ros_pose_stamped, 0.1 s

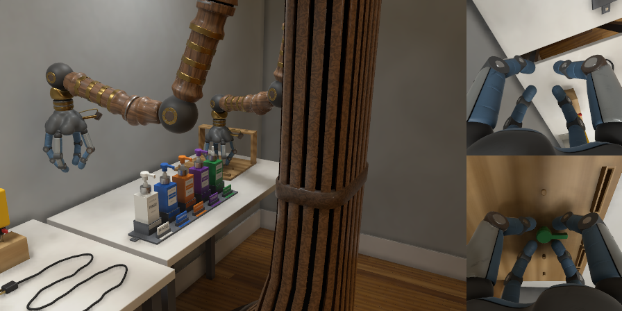R 532 -401 37, 0 0 -100, 66 75 0, 46, tips 0 -33 179, 32 0 179, 0 33 179, -33 0 179. L 614 363 235, 0 0 -100, -91 -43 0, 50, tips 0 35 178, 34 0 179, 0 -35 179, -35 0 179. Base. Camera -549 1271 698, 49 -82 -30, -86 -52 0
right_pose: {position: {x: 0.5315, y: -0.4009, z: 0.0367}, orientation: {x: -0.351, y: -0.936, z: 0.000, w: 0.000}}
right_gripper: {position: 0.0462}
right_thumb: {thumb_x: 0.0000, thumb_y: -0.0328, thumb_z: 0.1787}
right_index: {index_x: 0.0325, index_y: -0.0004, index_z: 0.1785}
right_middle: {middle_x: 0.0004, middle_y: 0.0330, middle_z: 0.1792}
right_ring: {ring_x: -0.0328, ring_y: 0.0002, ring_z: 0.1788}
left_pose: {position: {x: 0.6144, y: 0.3627, z: 0.2347}, orientation: {x: 0.844, y: -0.536, z: 0.002, w: 0.002}}
left_gripper: {position: 0.0499}
left_thumb: {thumb_x: 0.0000, thumb_y: 0.0350, thumb_z: 0.1785}
left_index: {index_x: 0.0345, index_y: 0.0000, index_z: 0.1786}
left_middle: {middle_x: 0.0000, middle_y: -0.0345, middle_z: 0.1787}
left_ring: {ring_x: -0.0346, ring_y: 0.0001, ring_z: 0.1786}
base: {forward: 0.0000, left: 0.0000, turn_left: 0.000}

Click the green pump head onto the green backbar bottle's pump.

right_gripper: {position: 0.0386}
right_thumb: {thumb_x: 0.0000, thumb_y: -0.0278, thumb_z: 0.1787}
right_index: {index_x: 0.0285, index_y: -0.0004, index_z: 0.1785}
right_middle: {middle_x: 0.0004, middle_y: 0.0270, middle_z: 0.1782}
right_ring: {ring_x: -0.0278, ring_y: 0.0002, ring_z: 0.1788}
left_pose: {position: {x: 0.6144, y: 0.3626, z: 0.2347}, orientation: {x: 0.844, y: -0.536, z: 0.001, w: 0.002}}
left_gripper: {position: 0.0507}
left_index: {index_x: 0.0346, index_y: 0.0000, index_z: 0.1784}
left_middle: {middle_x: 0.0000, middle_y: -0.0347, middle_z: 0.1784}
left_ring: {ring_x: -0.0347, ring_y: 0.0000, ring_z: 0.1784}
